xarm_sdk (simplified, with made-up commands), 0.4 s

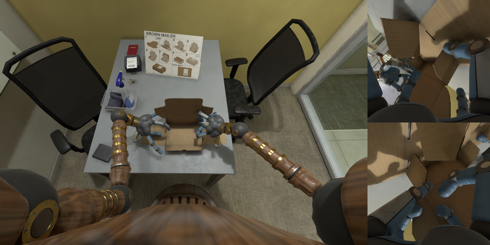R 578 -93 82, 46 62 -64, 38 51 77, 15, tips 0 0 179, 35 0 132, 0 34 132, -34 0 132. L 531 132 65, 2 -77 -64, -2 64 -77, 78, tips 0 55 179, 139 0 161, 0 -43 179, -125 0 171. Base. Head 1 62. Camera 98 1 1005, 47 1 -88, 2 -100 0
right.set_servo_cartesian([578.4, -93.3, 81.9, 129.8, 0.0, 143.5])
right.set_gripper_position(64)
right.move_thumb(0.0, 0.0, 179.0)
right.move_index(34.6, 0.2, 132.1)
right.move_middle(0.0, 34.4, 132.0)
right.move_ring(-34.3, 0.2, 132.0)
left.set_servo_cartesian([531.2, 132.4, 65.1, -129.9, -0.2, -178.4])
left.set_gripper_position(338)
left.move_thumb(0.0, 54.6, 179.0)
left.move_index(138.6, -0.2, 161.3)
left.move_middle(0.1, -42.6, 178.9)
left.move_ring(-124.9, 0.0, 170.7)
base.move(0.0, 0.0, 0.0)
head.move(1.0, 62.1)

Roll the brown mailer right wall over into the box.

right.set_servo_cartesian([579.1, -95.1, 76.6, 130.1, 0.1, 143.6])
right.set_gripper_position(113)
right.move_thumb(0.0, -11.6, 183.7)
right.move_index(34.7, 0.2, 132.0)
right.move_middle(-0.9, 34.4, 132.0)
right.move_ring(-34.4, 0.1, 131.9)
left.set_servo_cartesian([534.9, 111.7, 53.6, -130.0, -0.1, -178.1])
left.set_gripper_position(339)
left.move_thumb(0.0, 55.3, 179.0)
left.move_index(138.7, -0.3, 161.2)
left.move_middle(0.1, -42.7, 178.8)
left.move_ring(-125.0, 0.0, 170.5)
head.move(1.1, 62.1)
